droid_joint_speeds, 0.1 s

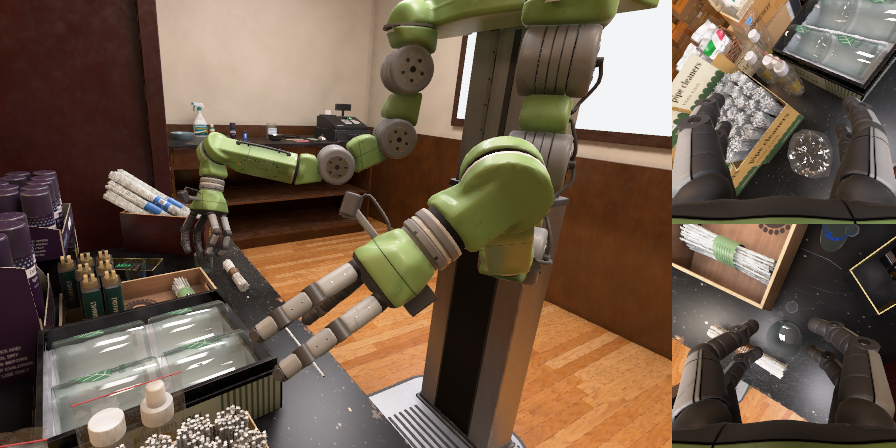R joints 23 5 47 49 60 -116 80, 582 -308 70, 24 29 -93, 50 -86 -15, 54, tips 18 -35 147, 18 35 146, -18 35 146, -18 -35 147. L joints 28 11 12 104 71 -109 53, 610 317 209, 72 -28 -64, -64 -64 -43, 126, tips 18 74 147, 18 -74 147, -18 -74 147, -18 74 147. Torso joints 695. Camera 760 623 441, -49 -82 -31, -86 50 5

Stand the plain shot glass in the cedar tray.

[0.00, 0.02, -0.17, -0.01, -0.13, 0.25, -0.20, 0.57, 0.000, 0.000, 0.000, 0.000, 0.000, 0.000, 0.000, 0.000, 0.000, 0.000, 0.000, 0.000, 0.00, 0.00, 0.00, 0.00, 0.00, 0.00, 0.00, 0.00, 0.000, 0.000, 0.000, 0.000, 0.000, 0.000, 0.000, 0.000, 0.000, 0.000, 0.000, 0.000, 0.000]
